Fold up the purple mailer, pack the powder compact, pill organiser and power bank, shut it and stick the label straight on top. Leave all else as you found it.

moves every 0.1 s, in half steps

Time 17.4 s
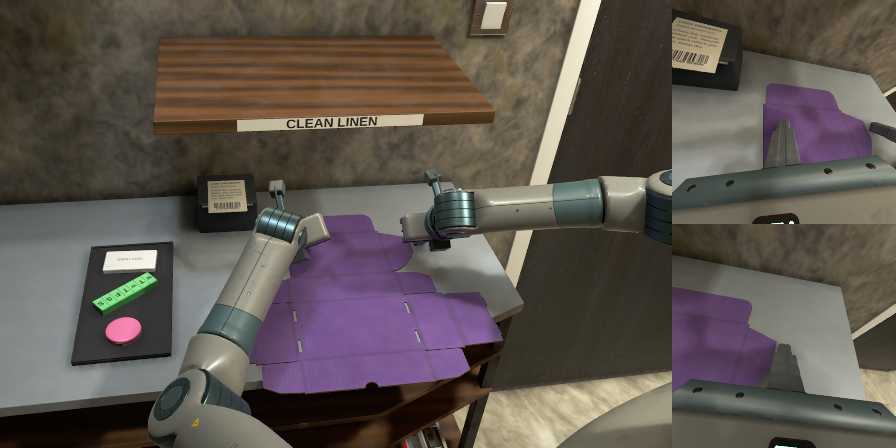C536 R555698523492574567598495517000e641628461 L497696511514567573591462518000e469664380

R481498499496498507500
R485486500496498509500
R483474498497498513500
R478464495497498513500
R476462494499498513500
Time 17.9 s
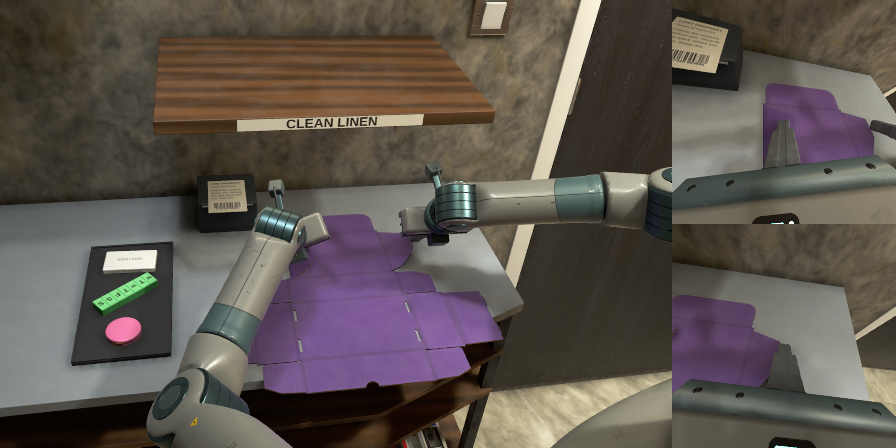C536 R553695523488575565599501517000e642626461 L497696511514567573591462518000e469664380

R497478497
R519500501501498504500
R528530503500498498500
R521546503
R496540499
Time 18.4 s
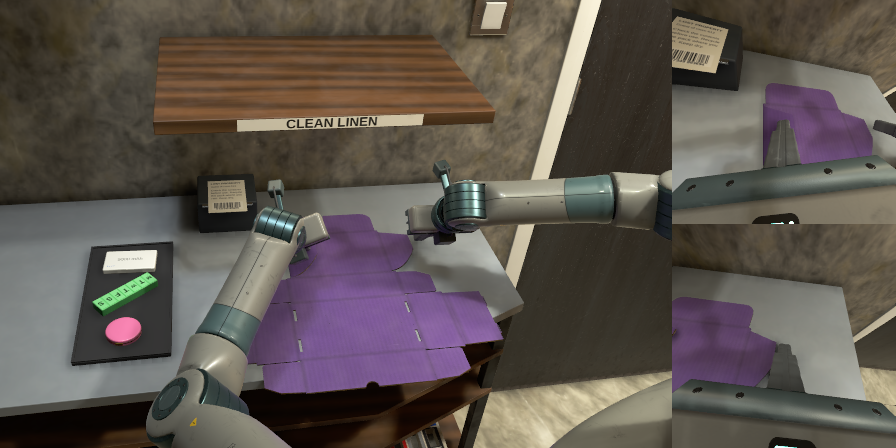C536 R556696524486575565598503518000e646627460 L497696511514567573591462518000e469664380

R476520496
R470498495500500506500
R472488497498500515500
R477476500495500522500
R470466495496498526500
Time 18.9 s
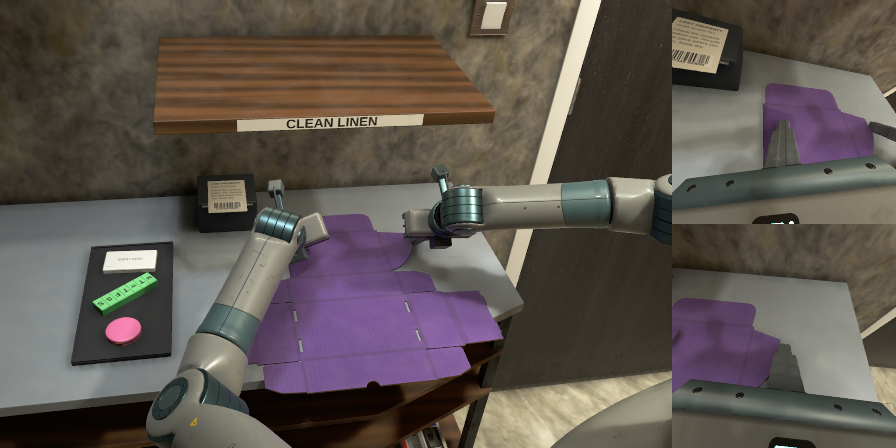C536 R553697523483574565598508517000e646629460 L497696511514567573591462518000e469664380

R450464490495498528500
R426470484495498530500
R404482479495496528500
R393502475494496526500
R403524483495498522500
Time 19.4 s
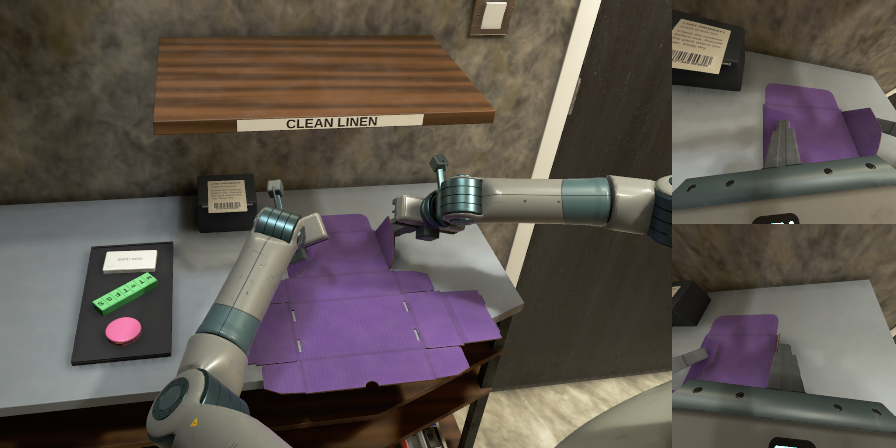C536 R539691520468572562595528517000e643630460 L496696511513567573591462518000e469664380

R421530489497500519500
R435536489500498515500
R446534491499498511500
R465524492500498506500
R476518494
